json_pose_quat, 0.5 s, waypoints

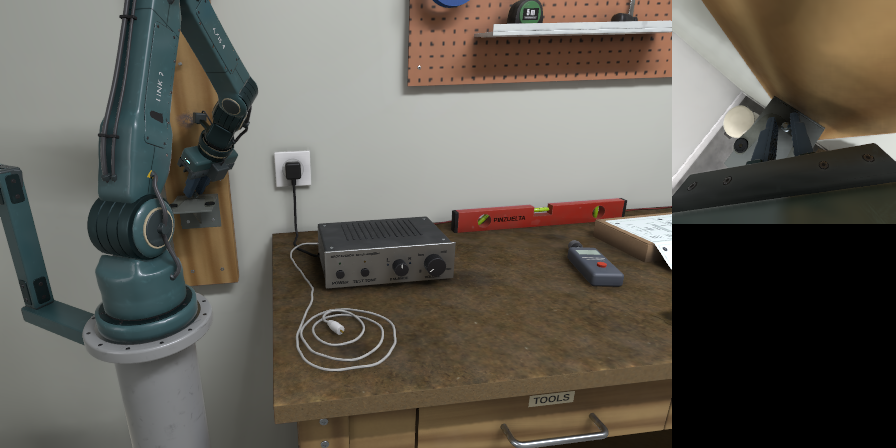R 331 221 1001, 9 64 -77, 99 -14 0, 19. Camera -396 -538 1271, 82 46 -34, 48 -88 -3
{"arm": {"position": [0.331, 0.221, 1.001], "rotation": [0.225, -0.710, -0.616, -0.258], "gripper": 0.019}}

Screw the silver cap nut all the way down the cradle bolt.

{"arm": {"rotation": [0.224, -0.711, -0.614, -0.259], "gripper": 0.008}}
